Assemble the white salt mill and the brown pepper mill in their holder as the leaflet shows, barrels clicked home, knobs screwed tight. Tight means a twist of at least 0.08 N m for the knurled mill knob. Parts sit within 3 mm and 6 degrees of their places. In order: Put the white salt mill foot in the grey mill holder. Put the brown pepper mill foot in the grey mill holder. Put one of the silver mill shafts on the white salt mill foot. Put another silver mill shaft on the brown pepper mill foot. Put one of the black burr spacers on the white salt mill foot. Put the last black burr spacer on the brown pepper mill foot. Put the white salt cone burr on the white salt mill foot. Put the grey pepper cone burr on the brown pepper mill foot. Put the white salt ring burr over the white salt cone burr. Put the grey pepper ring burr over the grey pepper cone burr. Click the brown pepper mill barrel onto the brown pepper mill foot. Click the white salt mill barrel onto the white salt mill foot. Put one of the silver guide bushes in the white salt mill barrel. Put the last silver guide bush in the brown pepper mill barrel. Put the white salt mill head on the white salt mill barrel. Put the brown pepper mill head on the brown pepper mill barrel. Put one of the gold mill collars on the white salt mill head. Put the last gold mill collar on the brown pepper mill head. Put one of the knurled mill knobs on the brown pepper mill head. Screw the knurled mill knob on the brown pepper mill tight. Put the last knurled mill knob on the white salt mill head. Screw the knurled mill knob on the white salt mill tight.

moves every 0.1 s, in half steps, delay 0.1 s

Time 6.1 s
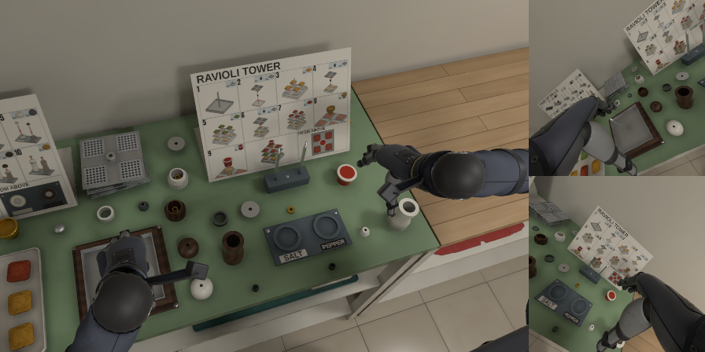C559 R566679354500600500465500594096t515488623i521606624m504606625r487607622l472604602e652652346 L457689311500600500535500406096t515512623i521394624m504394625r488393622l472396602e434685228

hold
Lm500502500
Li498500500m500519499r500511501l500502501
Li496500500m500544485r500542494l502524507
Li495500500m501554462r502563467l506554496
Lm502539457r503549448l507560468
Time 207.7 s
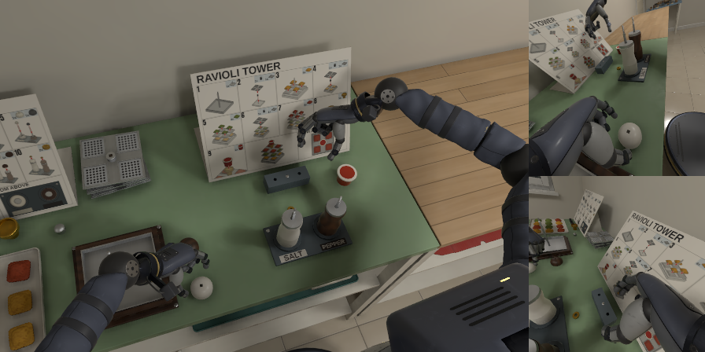C559 R546717402478589460413501549064t515507624i524586625m507586625r490540566l479540560e642671364 L476743325529594482447500415041t515492624i515414625m506457574r490460566l479461560e427670243

L511530494
L503524497
L502514499
hold
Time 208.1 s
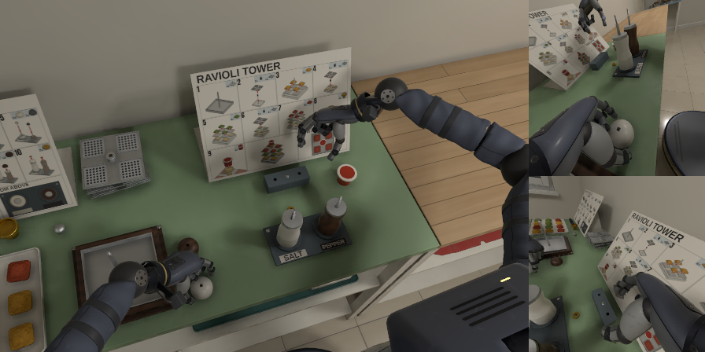C559 R546717402478589460413501549064t515507624i524586625m507586625r490540566l479540560e642671364 L478750323529594482447500415041t515492624i515414625m506457574r490460566l479461560e427672245

hold
hold
Lt500494500i500506500
hold
Li500505500
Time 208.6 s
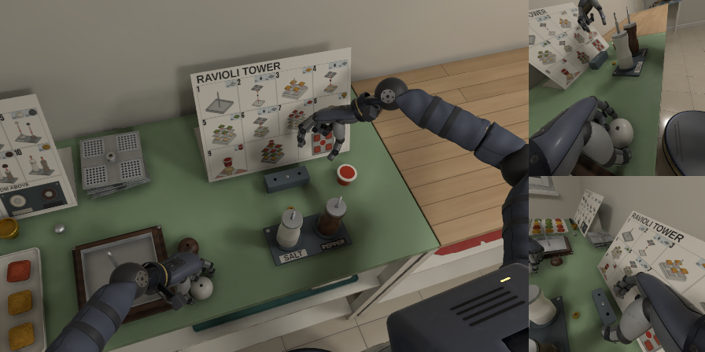C559 R546717402478589460413501549064t515507624i524586625m507586625r490540566l479540560e642671364 L478751323529594482447500415037t515489624i515417625m506457574r490460566l479461560e427672245

Lt500496500i500505500
Li500505500
Lt500497500
hold
Lt501492499i501508499m500500498r500500497l500500498
Lt501486498i501514498m500500497l501500497
Lm500500497r500500497
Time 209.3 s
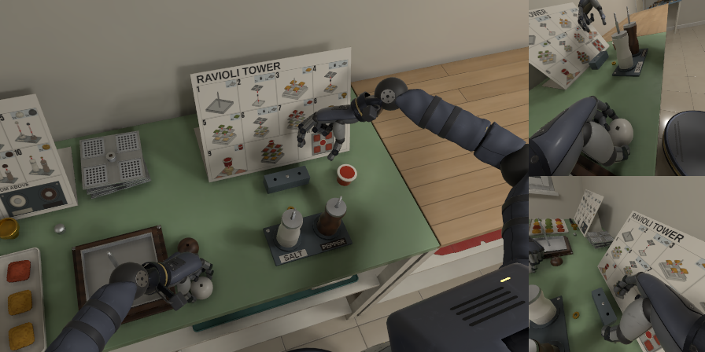C559 R546717402478589460413501549064t515507624i524586625m507586625r490540566l479540560e642671364 L478750323529594482448500415030t515485624i515423625m506457573r490460565l478461558e427672245

L500492500t501485498i501515498m500500497r500500497l501499497
L500478500m500500497r500500497
L505464503m500500497r500500497l500500498
L515454511m500500497r500500497l500500498
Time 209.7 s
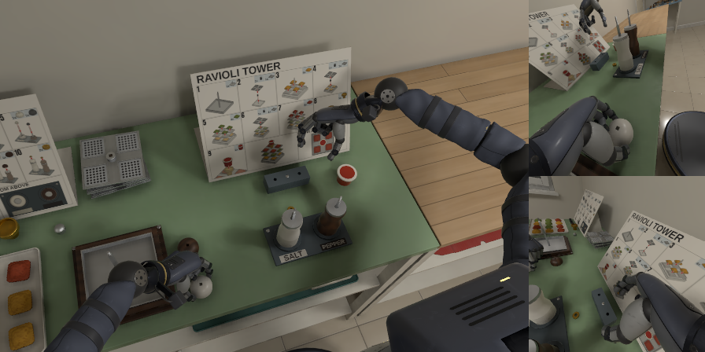C559 R546717402478589460413501549064t515507624i524586625m507586625r490540566l479540560e642671364 L478748323529594482448500415029t515485624i515424625m506457569r490460561l479460555e427672244

L527448524498498501500e498480520
L543444537m500500497r500499497l500499498e499478540
L555440545500496500500e502478550
L562434550499494498500e505476560
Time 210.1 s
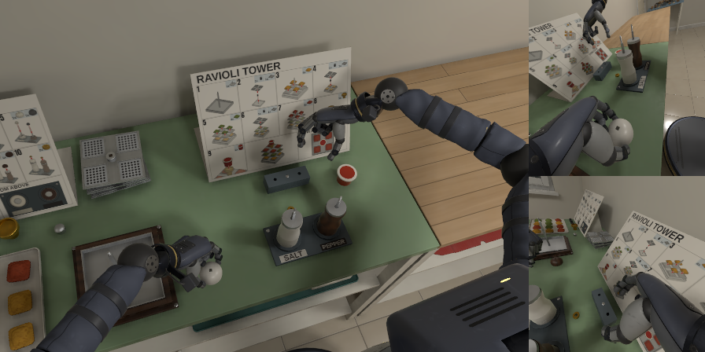C559 R546717402478589460413501549064t515507624i524586625m507586625r490540566l479540560e642671364 L485736329529594482449499414029t515485624i515424625m506457565r490459558l478460552e427668248

L566432555500494500500m500499498r500499499l500499499e506466565
L569434555502496499500
L570436557502496499500
L570438557500494500500m500499500r499499499
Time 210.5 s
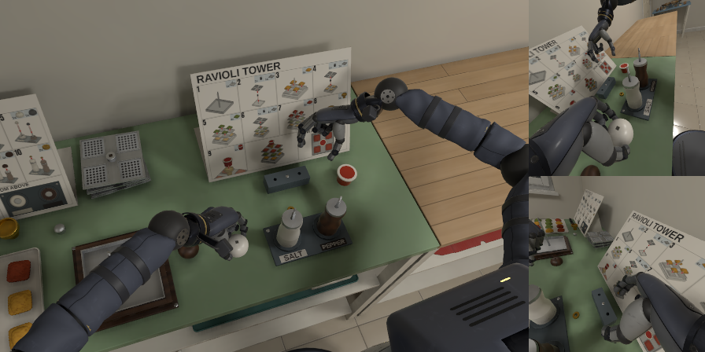C559 R546717402478589460413501549064t515507624i524586625m507586625r490540566l479540560e642671364 L500722341530594483452500412030t515485624i515424625m506456563r490458557l478459551e429662262

L569444555e529458577
L564450553500496500500
L557456547502496499500
L549462540502496499500
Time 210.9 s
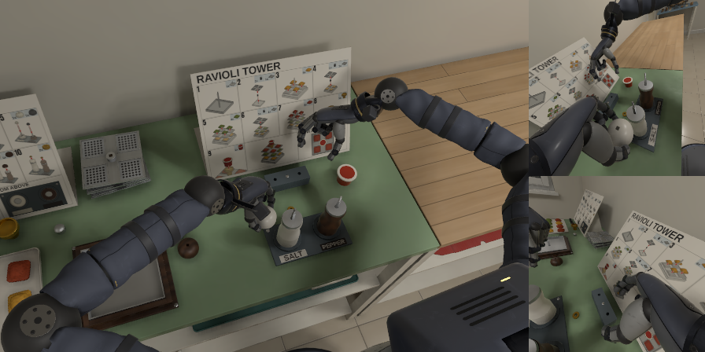C559 R546717402478589460413501549064t515507624i524586625m507586625r490540566l479540560e642671364 L514710353530594484455499411030t515485624i515424625m506455563r489458556l478458551e435653278

L538470531
L529478523500498500500
L517486514
L508494506
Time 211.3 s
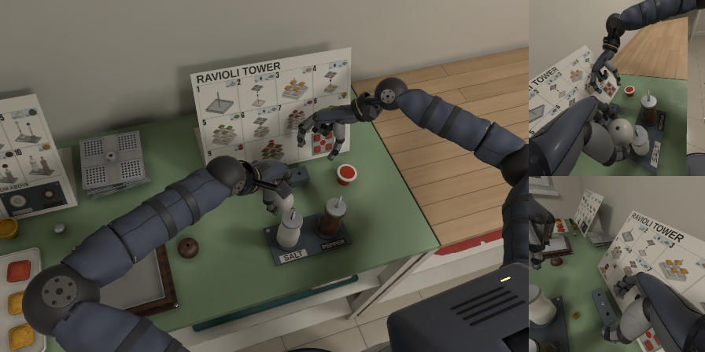C559 R546717402478589460413501549064t515507624i524586625m507586625r490540566l479540560e642671364 L522704359531594484456499410030t515485624i515424625m506455563r489458556l478458551e440649287

hold
hold
L509502492503498500500e502490499
L523504487e507482502
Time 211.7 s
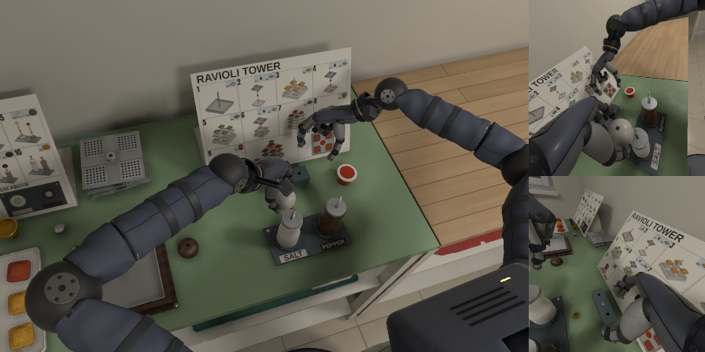C559 R546717402478589460413501549064t515507624i524586625m507586625r490540566l479540560e642671364 L523704360531594485457500410030t515485624i515424625m506455563r489458556l478458551e441649289

L526504484500498500500
L524502485500498500500
L518502490
L512502493500498500500
